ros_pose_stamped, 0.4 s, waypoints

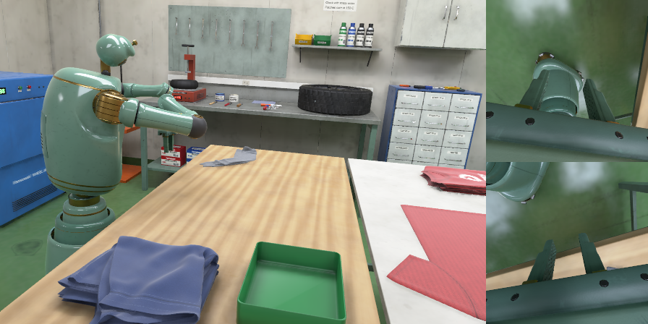R 375 5 77, 1 -1 -100, 70 72 0, 34. L 438 287 102, -3 -15 -99, 40 -91 12, 50. Base. Camera -96 -1660 525, 44 85 -28, 89 -45 5
right_pose: {position: {x: 0.3746, y: 0.0045, z: 0.0770}, orientation: {x: 0.376, y: 0.927, z: -0.004, w: 0.007}}
right_gripper: {position: 0.0344}
left_pose: {position: {x: 0.4382, y: 0.2867, z: 0.1019}, orientation: {x: 0.976, y: 0.202, z: -0.030, w: 0.069}}
left_gripper: {position: 0.0501}
base: {forward: 0.0000, left: 0.0000, turn_left: 0.000}

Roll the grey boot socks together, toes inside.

right_pose: {position: {x: 0.4408, y: -0.0138, z: 0.0773}, orientation: {x: 0.497, y: 0.868, z: -0.002, w: 0.010}}
left_pose: {position: {x: 0.4987, y: 0.2103, z: 0.1024}, orientation: {x: 0.919, y: 0.274, z: -0.109, w: 0.261}}
base: {forward: -0.0001, left: -0.0001, turn_left: 0.000}
